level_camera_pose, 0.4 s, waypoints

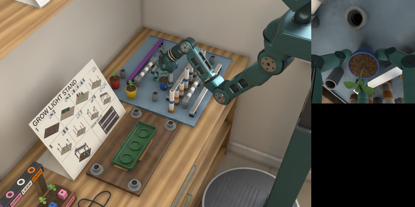R 36 1270 1407, -13 99 2, 98 13 -13, 47, tips 0 -31 152, 28 16 152, -28 16 152. Base. Camera 1327, 0 71 70, 100 0 0
R509818602487599502598513487047t500500500i500500500m500500500 B500500500

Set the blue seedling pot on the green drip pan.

R509814602488599502598512487032t500506498i492496498m507496498
